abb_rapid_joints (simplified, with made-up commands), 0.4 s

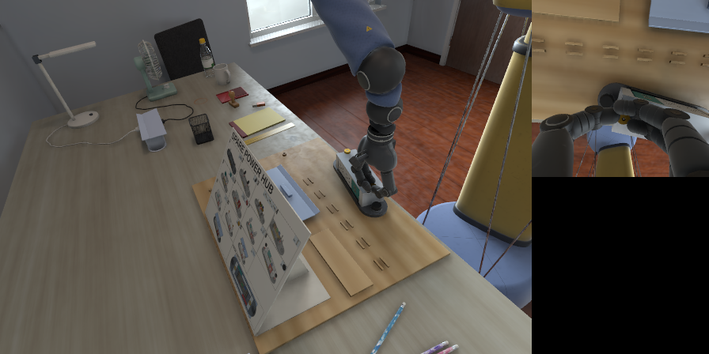R joints 85 31 -124 106 -59 -13 -94, 627 -171 80, -3 -4 -100, -24 -97 4, 0, tips 0 -12 158, 15 0 156, -15 21 161. Torso joints 901. Camera 1191 188 707, -41 -64 -65, -77 62 -13
MoveAbsJ [84.6,31.5,-123.6,106.1,-58.5,-13.4,-94.0], v10, fine, tool0;
g_MoveTo 0.0;
Set_thumb [0.0,-12.1,158.3];
Set_index [15.2,-0.2,155.9];
Set_middle [-15.2,21.1,160.5];
Set_torso [901.3];

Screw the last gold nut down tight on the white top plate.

MoveAbsJ [80.5,35.1,-117.2,105.6,-61.4,-13.4,-48.7], v80, fine, tool0;
Set_thumb [0.0,2.9,148.3];
Set_index [15.2,-6.2,152.9];
Set_middle [-15.2,3.1,152.5];
